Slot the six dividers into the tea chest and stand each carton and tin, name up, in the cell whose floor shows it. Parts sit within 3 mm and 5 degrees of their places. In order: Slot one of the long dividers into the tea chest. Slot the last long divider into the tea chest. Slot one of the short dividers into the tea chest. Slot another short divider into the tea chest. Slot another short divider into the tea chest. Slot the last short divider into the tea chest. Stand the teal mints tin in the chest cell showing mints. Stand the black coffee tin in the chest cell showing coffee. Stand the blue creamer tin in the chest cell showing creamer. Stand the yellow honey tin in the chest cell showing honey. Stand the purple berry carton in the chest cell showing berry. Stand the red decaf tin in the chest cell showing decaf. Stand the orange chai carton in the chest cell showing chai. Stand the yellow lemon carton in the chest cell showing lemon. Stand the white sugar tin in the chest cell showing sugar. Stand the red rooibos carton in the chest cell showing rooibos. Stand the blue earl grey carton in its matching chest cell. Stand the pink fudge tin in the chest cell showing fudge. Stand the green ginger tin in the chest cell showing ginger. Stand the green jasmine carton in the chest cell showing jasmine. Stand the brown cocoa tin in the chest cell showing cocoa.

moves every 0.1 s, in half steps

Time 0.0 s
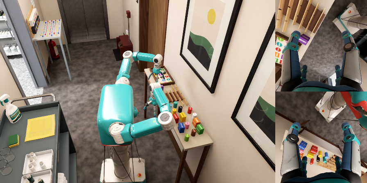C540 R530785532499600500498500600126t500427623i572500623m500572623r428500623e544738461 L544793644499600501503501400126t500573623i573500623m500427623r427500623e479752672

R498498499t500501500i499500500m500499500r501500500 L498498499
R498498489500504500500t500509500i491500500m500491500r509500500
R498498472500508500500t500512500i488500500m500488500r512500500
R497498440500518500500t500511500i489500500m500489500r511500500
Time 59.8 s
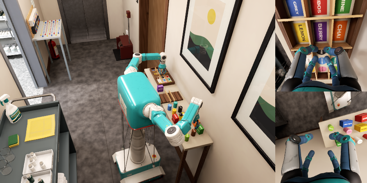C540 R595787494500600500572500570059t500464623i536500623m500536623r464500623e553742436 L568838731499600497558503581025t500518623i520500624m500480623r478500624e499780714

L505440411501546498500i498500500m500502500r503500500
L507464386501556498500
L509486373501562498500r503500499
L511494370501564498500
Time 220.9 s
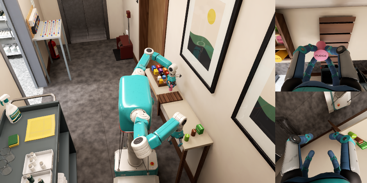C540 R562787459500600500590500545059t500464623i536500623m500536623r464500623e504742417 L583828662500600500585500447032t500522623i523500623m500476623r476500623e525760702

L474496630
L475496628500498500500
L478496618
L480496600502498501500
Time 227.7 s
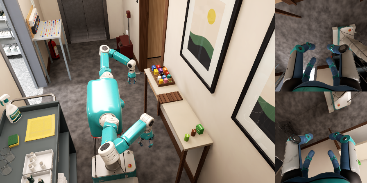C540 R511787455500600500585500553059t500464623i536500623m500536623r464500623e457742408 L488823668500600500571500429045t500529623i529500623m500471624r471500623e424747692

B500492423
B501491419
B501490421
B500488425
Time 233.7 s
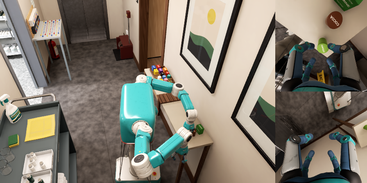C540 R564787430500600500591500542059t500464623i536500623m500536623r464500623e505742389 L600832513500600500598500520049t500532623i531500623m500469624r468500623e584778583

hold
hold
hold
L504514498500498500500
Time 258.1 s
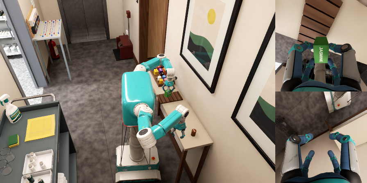C540 R568788475500600500589500545059t500464623i536500623m500536623r464500623e509743432 L574818627500600500599500485052t500533623i533500623m500467623r467500623e562774698

L493496500i488503497m499511497r512503497
R499498502 L493496503500498500500i488503497m499511497r512503497
Li488503497m499511497r512503497
Li488503497m499511497r512503497
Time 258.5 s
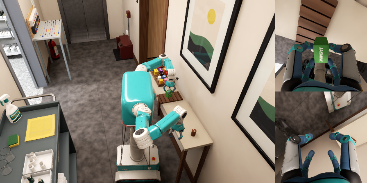C540 R566788473500600500590500543059t500464623i536500623m500536623r464500623e506743432 L575818626500600500598500483052t500533623i533500623m500467623r467500623e566774697

Li488503497m499511497r512503497
R496496499 Li488503497m499511497r512503497
L498498499i488503497m499511497r512503497
Li488503497m499511497r512503497
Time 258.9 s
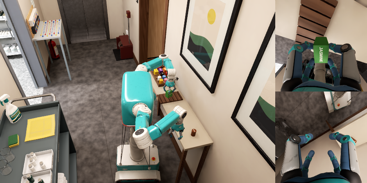C540 R565787473500600500591500543059t500464623i536500623m500536623r464500623e506743432 L575818626500600500598500483052t500533623i533500623m500467623r467500623e566774696

L500498500i488503497m499511497r512503497
L498490503i488503497m499511497r512503497 B500500500
L497478512i488503497m499511497r512503497
L498470535500496500500i488503497m499511497r512503497
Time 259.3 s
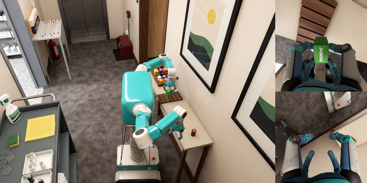C540 R566788473500600500591500542059t500464623i536500623m500536623r464500623e506743432 L576816627500600500598500483052t500533623i533500623m500467623r467500623e565773697

L493470570500486500500i488503497m499511497r512503497
L490478600500476500500t500491497i488503497m499511497r512503497
L490488617500472500500i488503497m499511497r512503497
L491496623500470500500i488503497m499511497r512503497
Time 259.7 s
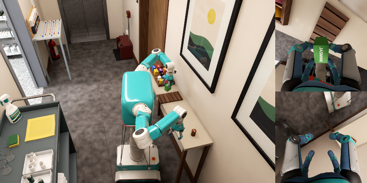C540 R565787473500600500591500542059t500464623i536500623m500536623r464500623e506743432 L574812647500600500600500498052t500533622i533500623m500467623r467500623e545766713

L491498623502468501500i488503497m499511497r512503497
L491498623502468501500i488503497m499511497r512503497
L491498623500468500500i488503497m499511497r512503497
L492496625501468498500i488503497m499511497r512503497
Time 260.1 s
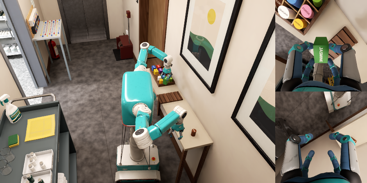C540 R565787473500600500591500542059t500464623i536500623m500536623r464500623e506743432 L572812674499600499597501523052t500533622i533500623m500467623r467500623e516752719

L492496625503468499500i488503497m499511497r512503497
L491498623502468501500i488503497m499511497r512503497
L491498623500468500500i488503497m499511497r512503497e455468484
L493498624500468500500i488503497m499511497r512503497
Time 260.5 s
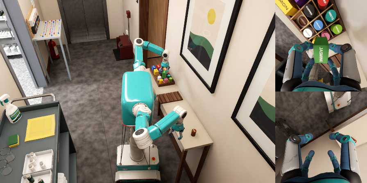C540 R565788473500600500591500543059t500464623i536500623m500536623r464500623e506743432 L570812702500600500589501546052t500533622i533500623m500467623r467500623e501740715

L493498624501468498500i488503497m499511497r512503497
L490498624500468500500i488503497m499511497r512503497
L491498623502468501500i488503497m499511497r512503497
L491500623502468501500i488503497m499511497r512503497
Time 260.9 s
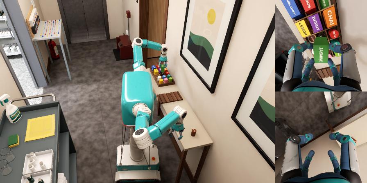C540 R565787473500600500591500542059t500464623i536500623m500536623r464500623e506743432 L568811729500600500575500566052t500533622i533500623m500467623r467500623e500739715

L491500623500468500500i488503497m499511497r512503497
L496502623501468498500i488503497m499511497r512503497
L506508623503468499500i488503497m499511497r512503497
L521524601502474501500i488503497m499511497r512503497
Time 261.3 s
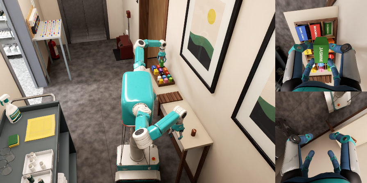C540 R565787473500600500591500542059t500464623i536500623m500536623r464500623e506743432 L567812756500600500557500582052t500533622i533500623m500467623r467500623e507747718

L536548561500484500500i488503497m499511497r512503497
L538554526i488503497m499511497r512503497
L523542509i488503497m499511497r512503497
L509524501i488503497m499511498r512503497
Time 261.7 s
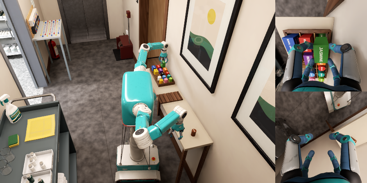C540 R565787473500600500591500542059t500464623i536500623m500536623r464500623e506743432 L574823765500600500551500586052t500533622i533500623m500467623r467500623e517759721

L500510500i488503497m499511498r512503497
Li488503497m499511497r512503497
Li488503497m499511497r512503497
Li488503497m499511497r512503497
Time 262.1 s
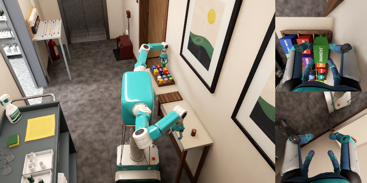C540 R565787473500600500591500542059t500464623i536500623m500536623r464500623e506743432 L574824765500600500551500586052t500532622i533500623m500467623r468500623e517760721

Li488503497m499511497r512503497
Li488503497m499511497r512503497
Li488503497m499511497r512503497
Lt500491498i488503497m499511497r512503497
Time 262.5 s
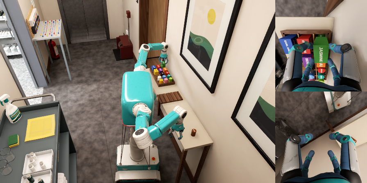C540 R565787473500600500591500542059t500464623i536500623m500536623r464500623e506743432 L574824765500600500551500586052t500532622i533500623m500467623r468500623e517760721

Li488503497m499511497r512503497
Li488503497m499511497r512503497
L500504500i488503497m499511497r512503497
L500514500499500502500i488503497m499511497r512503497
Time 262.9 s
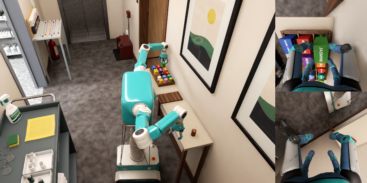C540 R565787473500600500591500542059t500464623i536500623m500536623r464500623e506743432 L574825765500600500551500586052t500532623i533500623m500467623r468500623e518760721

L500528500i488503497m499511497r512503497
L500540500499500502500i488503497m499511497r512503497
L498540499i488503497m499511497r512503497
L498530499i488503497m499511497r512503497
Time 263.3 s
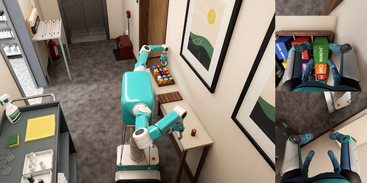C540 R565787473500600500591500542059t500464623i536500623m500536623r464500623e506743432 L574833765499600499551501586052t500532623i533500623m500467623r468500623e519764721

L500514500t500495498i493502498m500506498r507502498
L500504500t500499500i499500500m500501500r501500500
Lt500501500i501500500m500499500r499500500
Lt500503500i502500500m500498500r497500500
Lt500503500i503500500m500497500r497500500
hold
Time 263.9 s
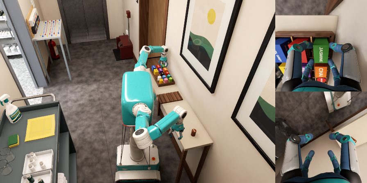C540 R565787473500600500591500542059t500464623i536500623m500536623r464500623e506743432 L574835765499600499551501586059t500536623i536500623m500464623r464500623e520765721

Lt500502500i502500500m500498500r498500500
Lt500501500
Li501500500
Lt500501500i501500500m500499500r499500500
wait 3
R509506511500496500500t500505500i495500500m500495500r505500500 L498482496
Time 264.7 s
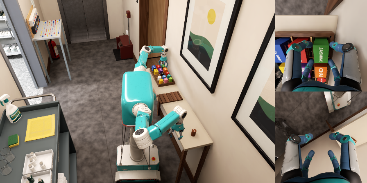C540 R565787473500600500591500542059t500464623i536500623m500536623r464500623e506743432 L574835765499600499551501586062t500538623i538500623m500462623r462500623e520765721

R523518523500492500500 L497466486500502500500
R542534541500486500500i494500499m500494499r506500499 L495452458500516500500
R560548558500480500500t500513496i481500494m500481494r519500494 L489446427500532500500
R571558570500476500500t500505499i493500498m500493498r507500498 L485456405500542500500t500496500i494500499m500506499r506500499
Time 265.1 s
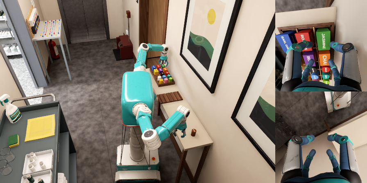C540 R574795482500600500586500552043t500471622i528500622m500528622r472500622e522747432 L573826756499600500561501579062t500538623i538500623m500462623r462500623e513755721

R575562575500476500500t500497501i504500502m500504502r496500502 L485470391500546500500t500499500i499500500m500501500r501500500
R576562576500476500500i510500503r490500503 L484478385498548499500t500497499i495500499m500505499r505500499
R576562576501474498500m500507502 L482480384498548499500t500501501i502500501m500499501r498500501
R575562575501474498500e601546554 L481482383498548499500t500501501e469468486
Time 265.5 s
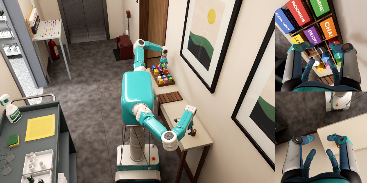C540 R591809499499600500574501567048t500469623i531500623m500530623r469500623e550759439 L570821731499600500585501553056t500536622i534500623m500466623r466500622e504743717

R575562575501474498500 L481482383498548499500
R575560575499474497500 L482480384498548499500i501500500m500499500r499500500
R573560574500476500500 L481480386500546500500
R566556567500478500500 L482480384500546500500
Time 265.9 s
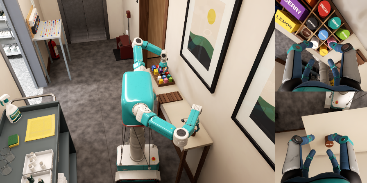C540 R607823515499600500560501580050t500468623i532500623m500531623r468500623e569769454 L566818706500600501598500519060t500537624i537500623m500464623r464500623e499738714

R554546559501480498500 L483482387500546500500
R538530540501486498500 L484484399500542500500
R523518523501492498500 L485484412497536501500
R509506511 L490488437497526501500
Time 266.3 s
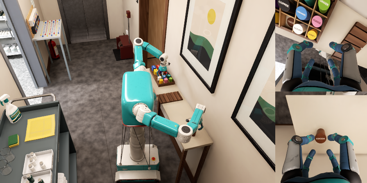C540 R617832525500600500550500586050t500468623i532500623m500531623r468500623e577774464 L563814683500600500599500487060t500537624i537500623m500464623r463500623e502740716

R502500504 L493494464500516500500
L496496485
hold
L498498499
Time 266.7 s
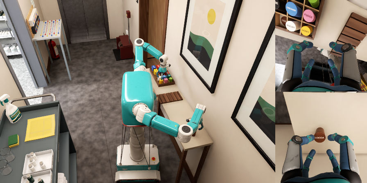C540 R617832525500600500550500587050t500468623i532500623m500531623r468500623e577775465 L562814678500600501598500480060t500537624i537500623m500464623r463500623e504742716

hold
hold
hold
R493516495
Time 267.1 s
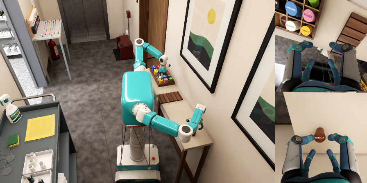C540 R617832525500600501550500587050t500468623i532500623m500531623r468500623e577775465 L562814678500600500598500480060t500537624i537500623m500464623r463500623e504742717

R490532490t500504500i496500500m500496500r504500500
R493536493t500505500m500495500
R497532498t500505500i496500500r504500500
R497518501t500505500i496500500m500495500r504500500
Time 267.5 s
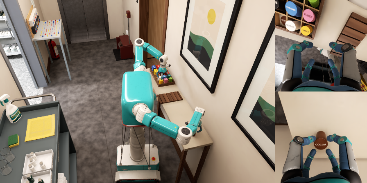C540 R616840524500600501550499587041t500473623i528500623m500527623r472500623e576779464 L562814678500600500598500480060t500537624i537500623m500464623r463500623e504742716

R498504499t500505500i496500500m500495500r504500500
R500498500498500499500t500505500i496500500m500495500r504500500
Rt500501500i496500500m500499500r504500500
Ri496500500r504500500
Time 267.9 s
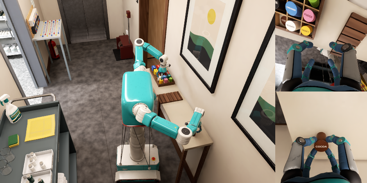C540 R616840524500600500550500587035t500476624i525500623m500525624r475500623e576779464 L562814678500600500598500480060t500537624i537500623m500464623r463500623e504742716

Rt500502499i499500500m500497499r501500500
Rt500507498i494500498m500492497r506500498
Rt500510496i489500495m500487495r511500495
R498496499500498500500t500511496i486500494m500485494r513500494
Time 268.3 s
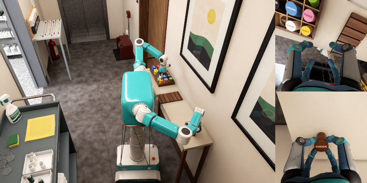C540 R616840524500600500550500587033t500477623i524500623m500524623r477500623e576779464 L562814678500600500598500480060t500537624i537500623m500464623r463500623e504742716

R493488500500494500500r512500495
R483476500500486500500
R470468501500466500500
R457464502500448500500e491476484
